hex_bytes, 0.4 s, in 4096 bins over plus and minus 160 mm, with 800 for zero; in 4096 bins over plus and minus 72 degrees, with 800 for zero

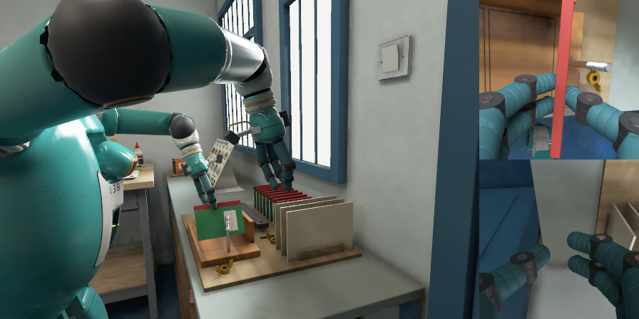R 79 127 527, 26 96 6, -30 2 95, 15, tips 0 -17 146, 12 15 147, -12 15 147. L -88 238 747, 34 92 -20, 29 -31 -91, 2, tips 0 11 144, 12 -8 147, -12 -9 146. Base. Camera 392, -1 15 99, 100 4 0

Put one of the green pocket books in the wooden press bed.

800800800800800800E1E8008008008008008008008008007F07F8818800800800FFF800800800800800800800800800800800800
